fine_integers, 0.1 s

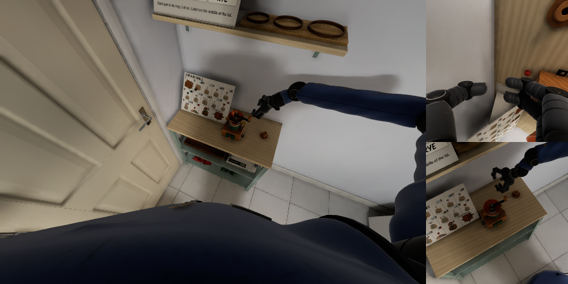R 893 -210 180, 53 23 -82, -84 29 -46, 31, tips 0 -30 159, 15 24 160, -15 24 160. Base. Camera 126 2 930, 51 7 -86, 13 -99 0
89309,-20975,18028,-15749,19883,-2025,3094,0,-2964,15862,1517,2397,16000,-1517,2365,16011,0,0,0

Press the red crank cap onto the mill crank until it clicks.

89813,-20598,16997,-13821,21636,-914,2639,0,-2516,15862,1517,2393,16014,-1517,2338,16019,4,-1,4
